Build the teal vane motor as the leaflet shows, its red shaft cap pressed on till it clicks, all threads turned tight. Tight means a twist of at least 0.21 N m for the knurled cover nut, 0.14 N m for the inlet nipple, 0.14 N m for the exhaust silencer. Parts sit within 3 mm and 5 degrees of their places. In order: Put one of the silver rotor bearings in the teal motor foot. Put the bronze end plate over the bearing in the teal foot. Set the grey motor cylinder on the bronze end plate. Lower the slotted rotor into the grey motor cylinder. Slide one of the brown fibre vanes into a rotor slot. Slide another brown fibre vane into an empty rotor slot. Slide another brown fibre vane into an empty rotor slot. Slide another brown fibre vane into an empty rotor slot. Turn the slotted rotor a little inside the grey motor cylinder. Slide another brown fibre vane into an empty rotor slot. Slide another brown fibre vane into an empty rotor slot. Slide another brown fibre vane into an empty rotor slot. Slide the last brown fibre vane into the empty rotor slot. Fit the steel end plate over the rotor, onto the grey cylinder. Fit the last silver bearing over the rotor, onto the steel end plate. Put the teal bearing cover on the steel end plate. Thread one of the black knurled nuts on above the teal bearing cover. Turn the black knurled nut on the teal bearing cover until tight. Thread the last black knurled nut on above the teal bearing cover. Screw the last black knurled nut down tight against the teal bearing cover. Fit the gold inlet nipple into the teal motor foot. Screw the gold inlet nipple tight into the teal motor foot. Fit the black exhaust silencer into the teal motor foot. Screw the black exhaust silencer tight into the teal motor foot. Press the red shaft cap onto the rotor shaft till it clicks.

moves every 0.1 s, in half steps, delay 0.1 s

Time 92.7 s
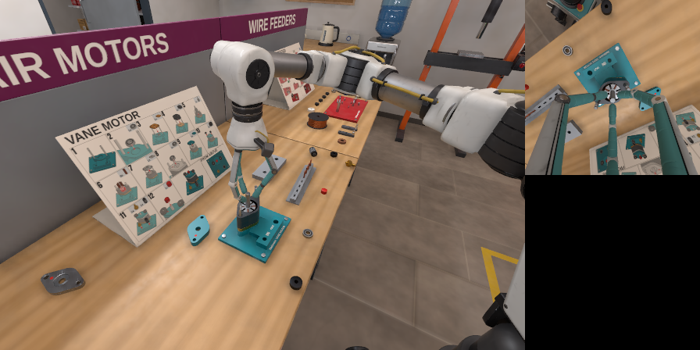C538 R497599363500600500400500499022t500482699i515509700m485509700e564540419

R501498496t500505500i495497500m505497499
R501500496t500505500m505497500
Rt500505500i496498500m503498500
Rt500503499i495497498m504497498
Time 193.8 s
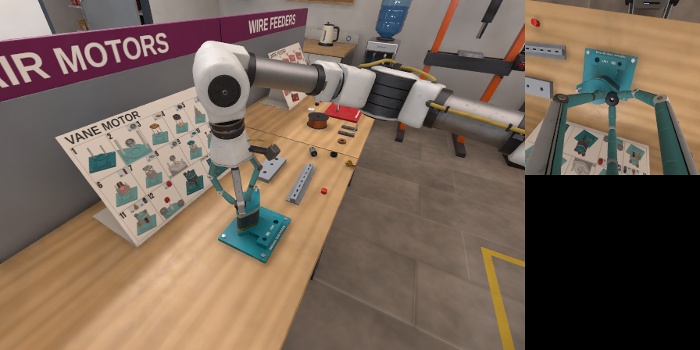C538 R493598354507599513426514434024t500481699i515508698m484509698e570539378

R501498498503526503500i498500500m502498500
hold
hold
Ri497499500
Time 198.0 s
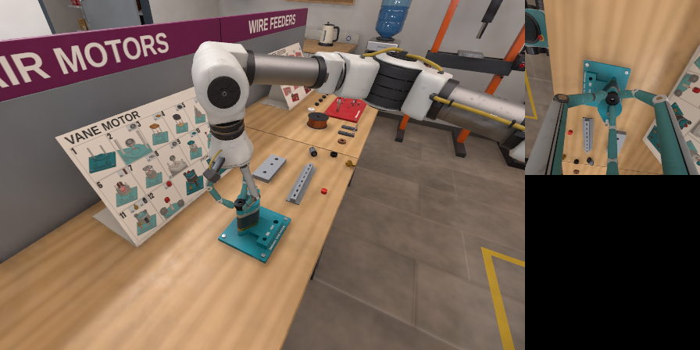C538 R493599355507599514440493580024t500482699i516509699m484509699e570533378

R501498498513664522500i494498498m505496498
R501498498513664522500
R501498498513664522500
R501498498512664524500
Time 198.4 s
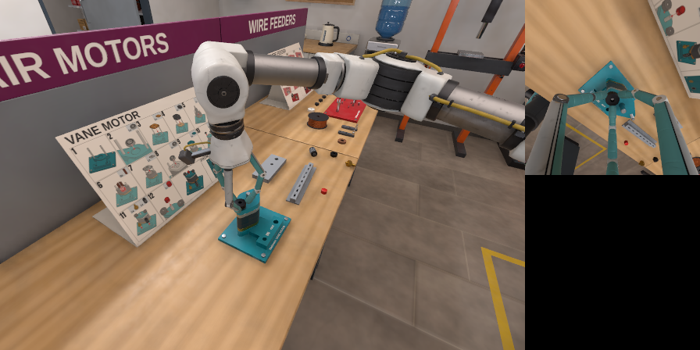C538 R493599355508599514525485596024t500482699i516510699m484509699e570534378

R501498498512664524500t500504499m506496498
R501498498513664522500t500505499i493497497m506495498
R501500498513664522500m507495498
R501500498513664522500
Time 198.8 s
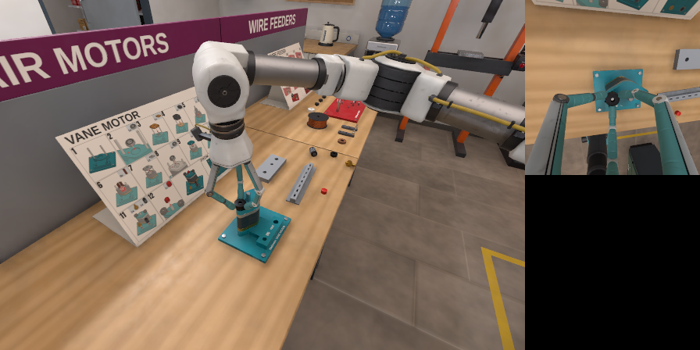C538 R493599355507599513591488540024t500482699i516510699m484509699e570535378

R501498498515664523500
R503498499515664523500i492496497m506495498e500500500
R501498498513664522500
R501498498513664522500
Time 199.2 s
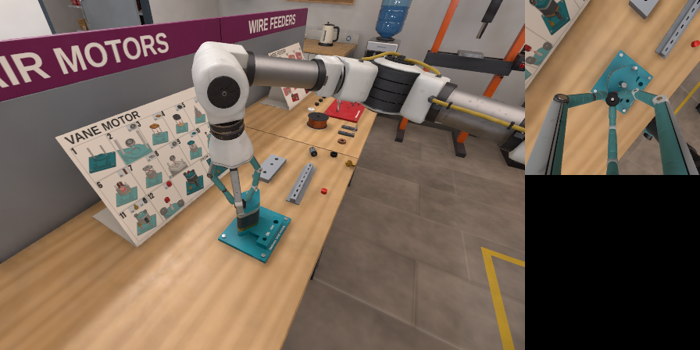C538 R493599355507599514589500454024t500482699i516510699m484509698e570535378

R501498498513664522500
R501498498513664522500
R501498496513664522500
R501500498513664522500
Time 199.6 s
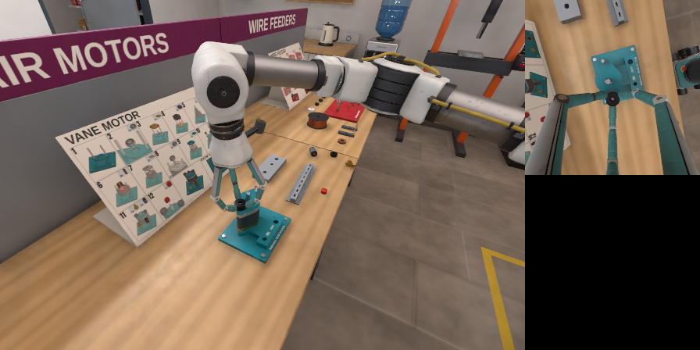C538 R493599355507599513520512403024t500482699i516510699m485509698e570536378

R501500498513664522500
R501500498513664522500
R501498498513656522500
R503498499511616517500i492498499m505495499
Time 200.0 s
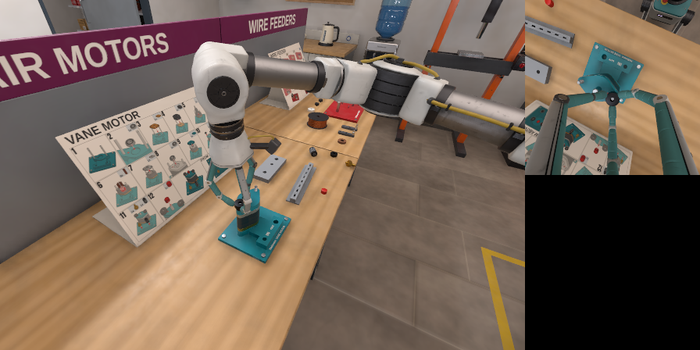C538 R493599355507599513436515425023t500482699i516509698m485509698e570537378

hold
R501498498503528503500
hold
hold
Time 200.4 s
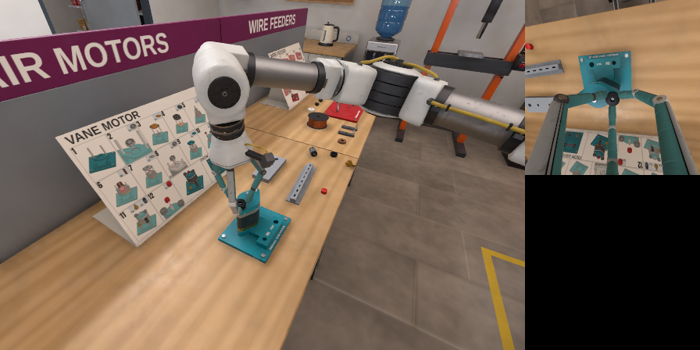C538 R493599355507599514411513456024t500482699i515510699m484509699e570537378

hold
R501494498t500504499i495498498m504497498
R501490498500492500500t500501500i498499500m502499500
R501488498496452494500t500499500i501500500m499500500
R503490497492404486500t500499500i501501500m499501500
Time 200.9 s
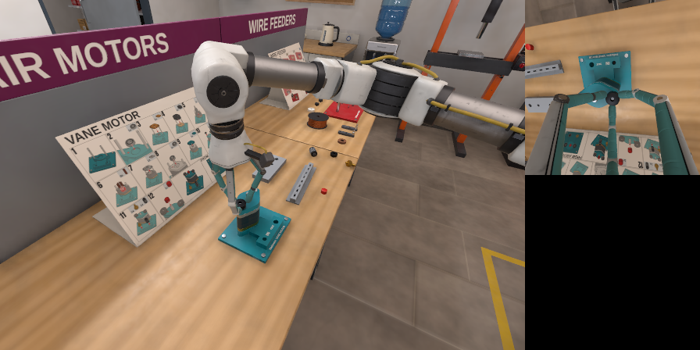C538 R493598355507599514412513454025t500481699i516510699m484509699e570537378

R503494497490364481500t500498500i501501500m498501500
R501496496489346479500t500497500i502501500m498502500
R501498496489338479500m498501500
R501498496489336479500m498501500
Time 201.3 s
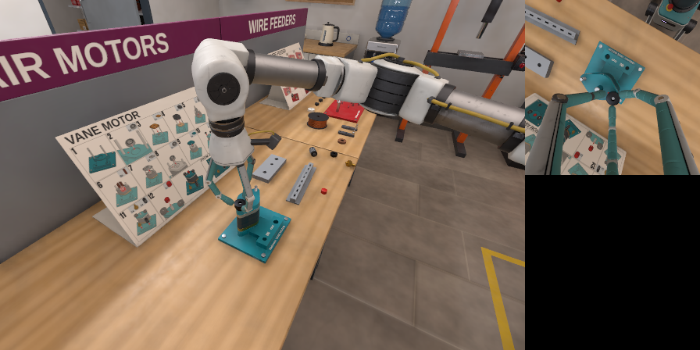C538 R493598355507599513463515409030t500478699i518512699m482510699e570536378

R501498496489336479500t500499500i501500500
R501498498490336477500i501500500m499501500
R501496498490336477500
R501496496488336476500
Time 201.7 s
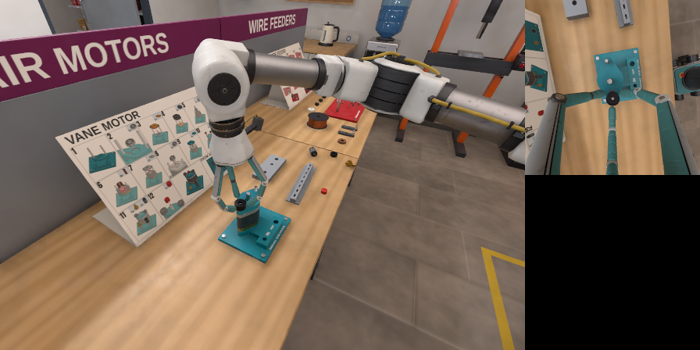C538 R493598355507599514549509413033t500477699i520512699m480511699e570536378

R501496496488336476500
R501498496487336478500
R501498496487336478500
R501498496487336478500
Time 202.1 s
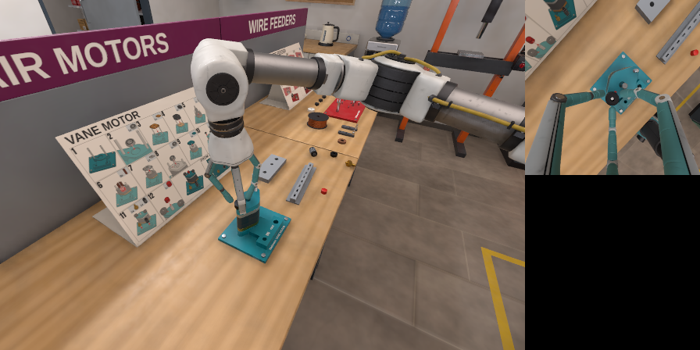C538 R493598355508599514598495483033t500477699i520512699m480511699e570535378

R501496498487338478500
R501498498489338479500
R501498498489336479500
R503498497489336479500
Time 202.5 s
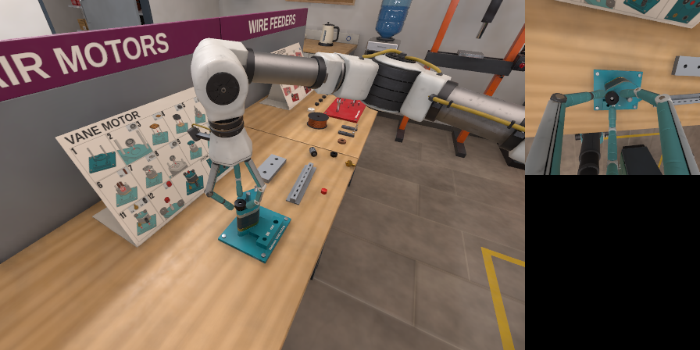C538 R493598355507599514574485566033t500477699i520512699m480511699e570534378

R503498497488336476500
R501498496488336476500
R501498498488336476500
R501498498487336478500
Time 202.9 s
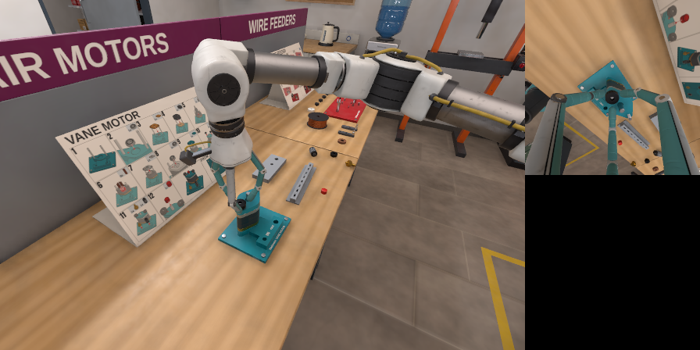C538 R493598355507599514494487599033t500477699i520512699m480511699e570534378

R501498498487336478500
R501502496487336478500t500502500i498499500m503499500
R501504496488336476500t500505500i496498500m504498500
R501506496489346479500i496497500m504498500
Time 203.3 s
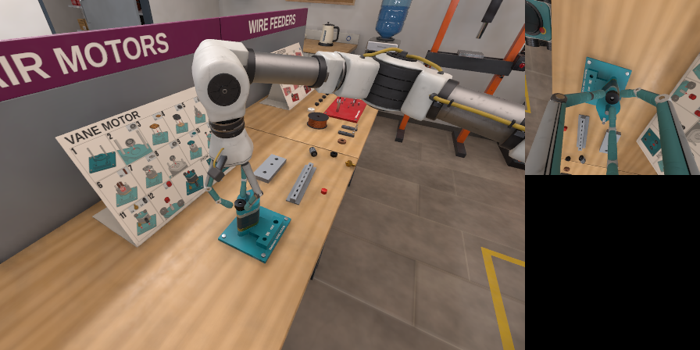C538 R493598355507599514418498558031t500478699i519511699m481511699e570534378

R501504496491386484500t500504500i496497500m504498500
R501502498497442492500t500503499i497498499m504498499
R503500499503522503500t500506498i494496497m508496497e502496501
R501498498508588512500t500505498
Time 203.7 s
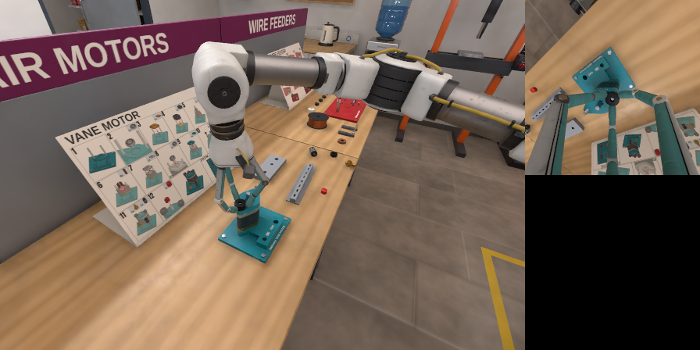C538 R493599355507599514400507504025t500481699i516510699m484509700e570534378

R501498498510634519500t500507499i492495498m508496498
R501498496511654521500t500506499m506494498
R501498496512660524500
R501498498513662522500t500506498
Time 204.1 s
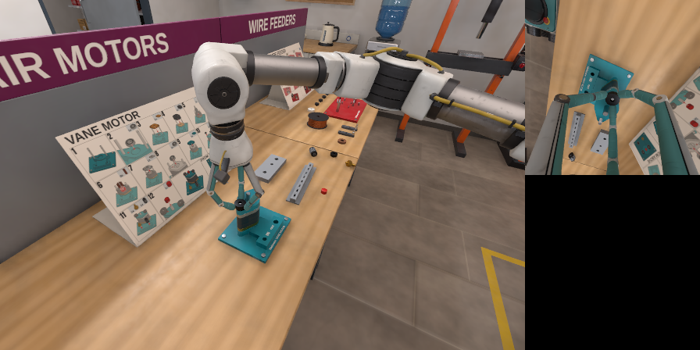C538 R493599355507599514424497565024t500482699i516509699m485510699e570533378

R501498498513664522500
R501498498513664522500
R501498498512664524500t500505499i493497498m506495498
R501498498514664525500t500504499i494498498m505496498
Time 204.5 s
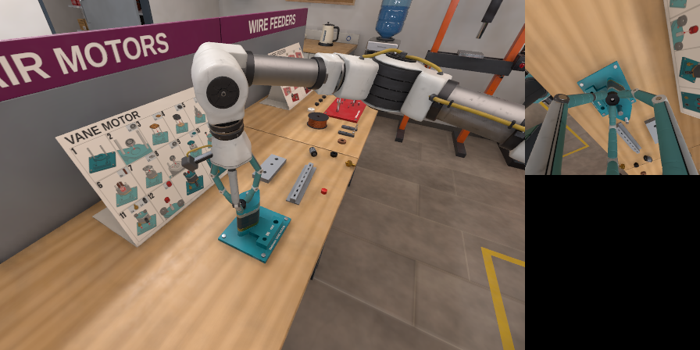C538 R493599355508599513503486599023t500482699i516509700m485509699e570534378

R501498498515664523500
R501500498513664522500m505495498
R501500498513664522500t500505499i493497498m506495498
R503500499513664522500i492496497m507494497
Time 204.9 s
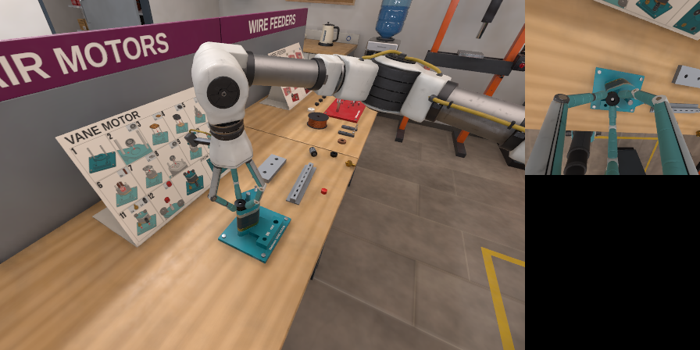C538 R493599355507599513580486559024t500482699i516510700m484509699e570535378

R503498499515664523500t500505499i491496497
R501498498515664523500t500506499
R501498498513664522500m507495498
R501500498513664522500i492496497
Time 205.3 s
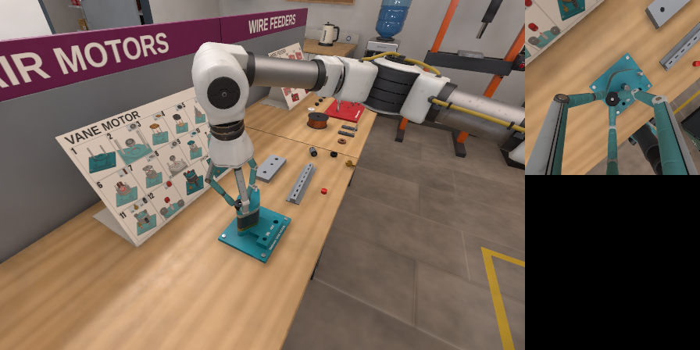C538 R493599355507599514597496474023t500482699i515510700m484509699e570536378

R501500498513664522500e502502501
R501500498513664522500
R503498499513664522500
R503498499513664522500
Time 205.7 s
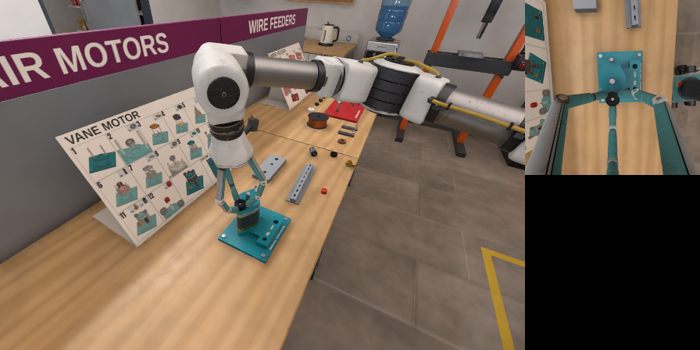C538 R493599355507599513541509409023t500482699i516509699m485509699e570536378

R503498499513664522500
R501500498513664522500
R501500498513664522500
R501500498513656522500
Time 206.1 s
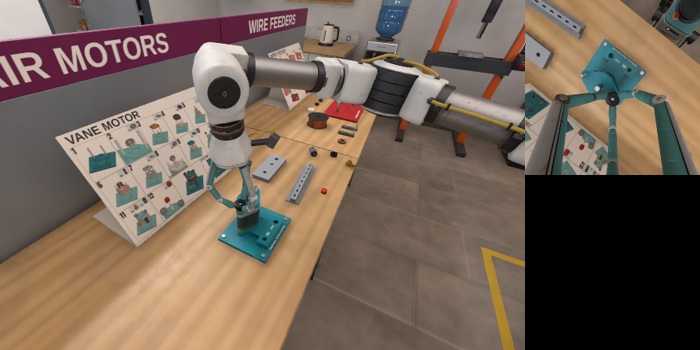C538 R493599355507599513454515412023t500482700i515509699m485509699e570537378

R501498498510614514500
R501498498507566509500
R501498498503528503500
Rt500506498m506494498
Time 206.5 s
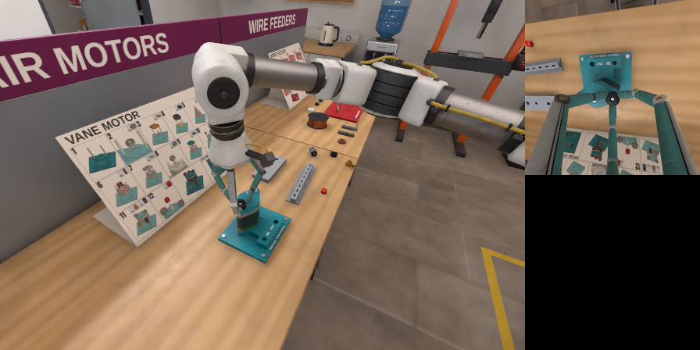C538 R493599355507599514412513454023t500482700i516509699m485509699e570537378

hold
hold
R503492499t500505499i494498499m505496499
R503488499500492500500t500502500i498499500m502499500
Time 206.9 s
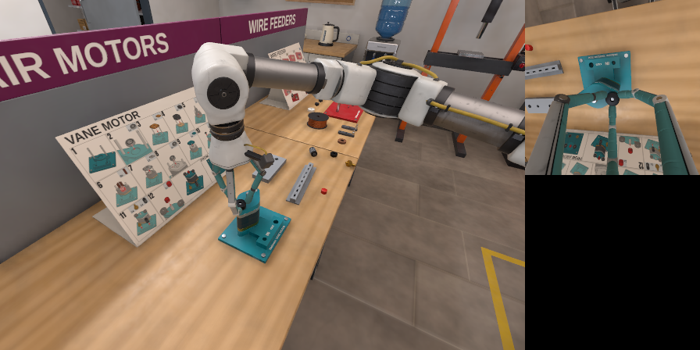C538 R493599355507599514411513456023t500482700i516509699m485509699e570538378

R501486498497450492500t500499500i501500500m499500500
R501490498494404487500i501500500m499500500
R501492496490364481500t500498499i501500499m498501499
R501496496489346479500t500497500i501500500m498502500
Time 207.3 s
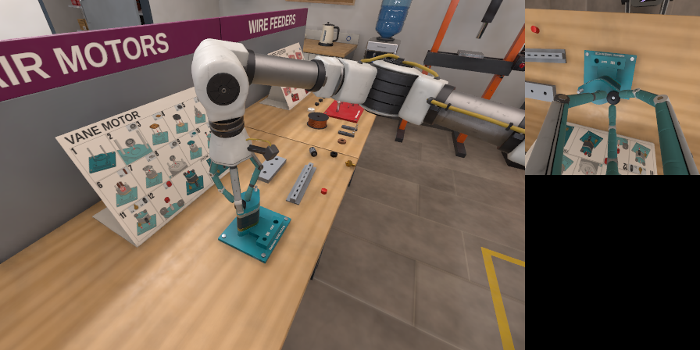C538 R493598355507599514428515432026t500481700i518511699m483509700e570537378

R501496496489340479500t500496500i502501499m497502499
R501498496489338479500i502501500m498501500
R501498496489336479500
R501498496488336476500
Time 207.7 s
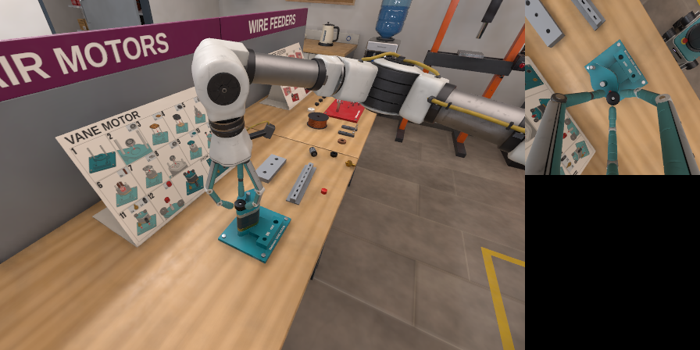C538 R493598355507599514506513401033t500477699i520511699m481511699e570536378

R501498498488336476500
R501498496488336476500
R501496496487336478500
R501496496489336479500
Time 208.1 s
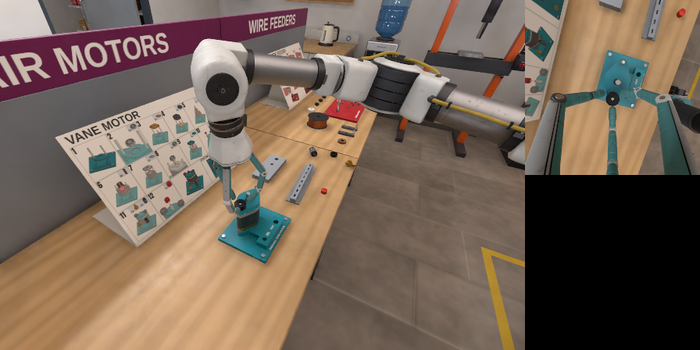C538 R493598355508599514582501442033t500477699i520511699m480511699e570535378

R501496496489336479500
R501498498489336479500
R501498498487336478500
R503498499488336476500
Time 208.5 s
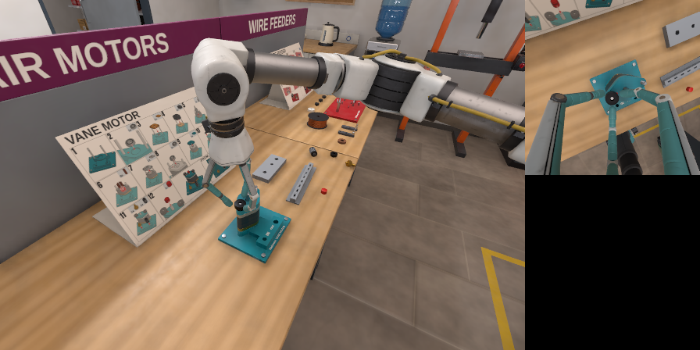C538 R493598355507599514596489527033t500477699i520511699m480511699e570535378

R503498499488336476500
R501498496488336476500
R501498496487336478500
R501498496487338478500
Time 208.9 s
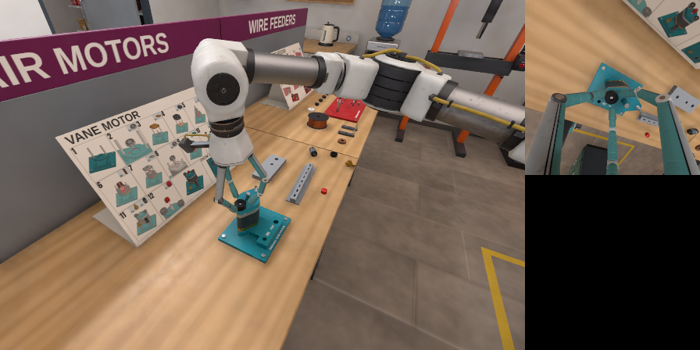C538 R493598355508599514537484591033t500477699i520511699m480511699e570534378

R501498496487338478500
R501498496487336478500
R501500496487336478500
R501502498487336478500t500503500i499499500m502499500
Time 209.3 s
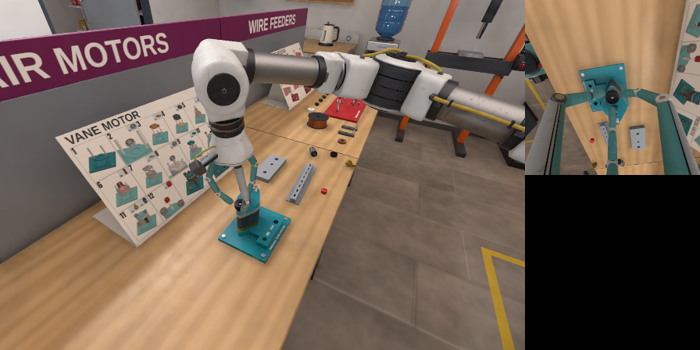C538 R493598355507599514451492587033t500477699i520511699m480511699e570534378

R501506498489336479500t500505500i497498500m504498500
R501506498489344479500t500505500
R501506496493386485500t500504500i497498501m504498500
R501502498497442490500t500500499i497498501m499500500
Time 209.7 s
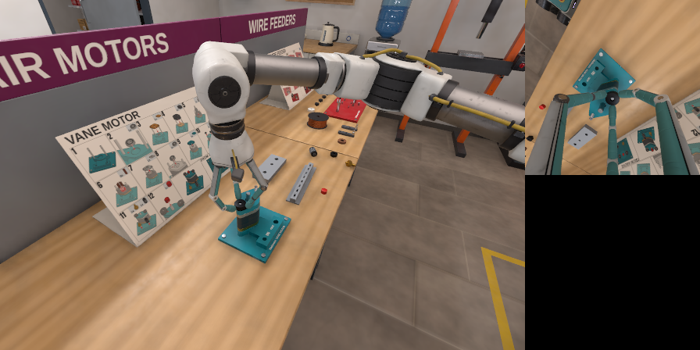C538 R493599355507599514402504519027t500481700i517510699m483510699e570534378

R501500498501522503500t500503499i497498499m503498499e497494497
R501498498507588511500t500507498i493496497m508496497
R503498499510634519500t500505499i496498498m505497499
R501498496513654522500
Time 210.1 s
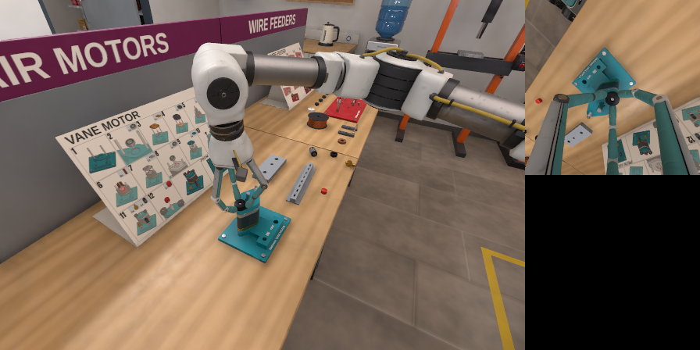C538 R493599355508599514404503529024t500482699i517509699m485510699e570533378

R501498496513660522500i495499498m503496499
R501498498512662524500
R501498498512664524500
R501498498512664524500
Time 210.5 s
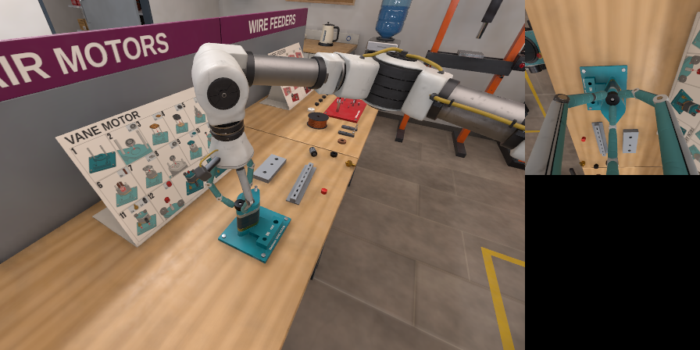C538 R493599355507599514459491591024t500482699i517509699m484509699e570533378

R501500498513664522500
R501500498513664522500i495498499m504495498
R501500498513664522500m505495498
R501498498513664522500t500505499i494497498m506494498
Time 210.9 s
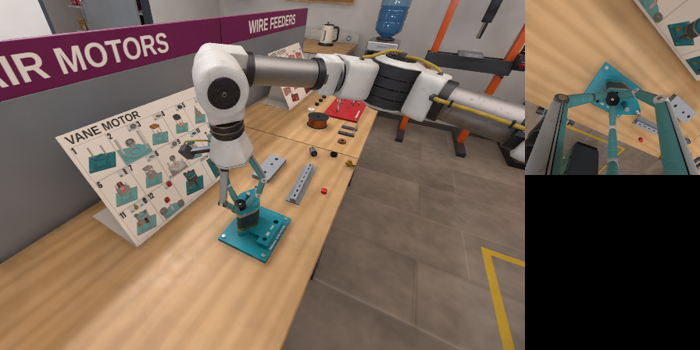C538 R493599355507599513546485588024t500482699i516509699m484509699e570534378

R501498498515664523500i493497498
R501498498515664523500
R501500498515664523500
R503500499513664522500
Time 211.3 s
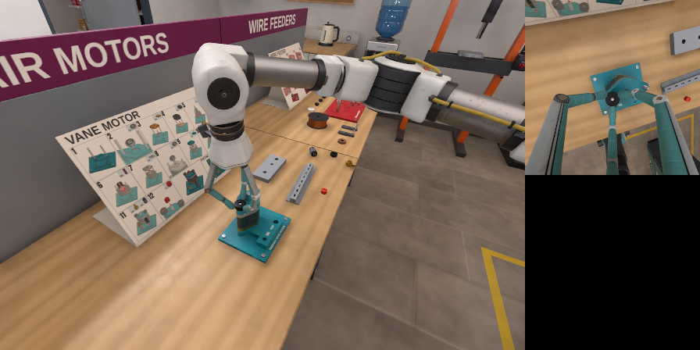C538 R493599355507599514598490518024t500482699i516510699m484509699e570535378

R503500499513664522500
R503498499513664522500
R501498498513664522500
R501500498513664522500
